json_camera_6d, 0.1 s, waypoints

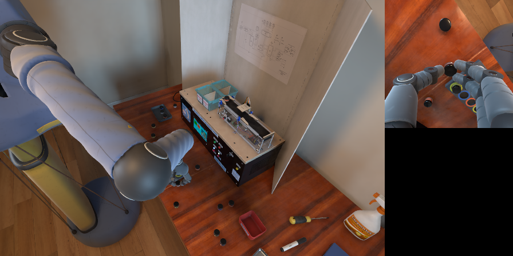R -73 283 1130, 0 71 71, -97 -18 18, 18, tips 0 -21 176, 15 20 178, -15 20 178. Base. Camera 1077, 1 -71 -71
{"arm": {"position": [-0.073, 0.283, 1.130], "rotation": [-0.256, 0.683, -0.684, -0.967, -0.178, 0.184], "gripper": 0.018, "thumb": [0.000, -0.021, 0.176], "index": [0.015, 0.020, 0.178], "middle": [-0.015, 0.020, 0.178]}, "base": [0.000, 0.000, 0.000]}

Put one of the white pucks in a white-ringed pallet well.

{"arm": {"position": [-0.100, 0.271, 1.141], "rotation": [-0.264, 0.687, -0.677, -0.964, -0.190, 0.184], "gripper": 0.004, "thumb": [0.000, -0.016, 0.175], "index": [0.015, 0.017, 0.177], "middle": [-0.015, 0.014, 0.176]}, "base": [0.000, 0.000, 0.000]}
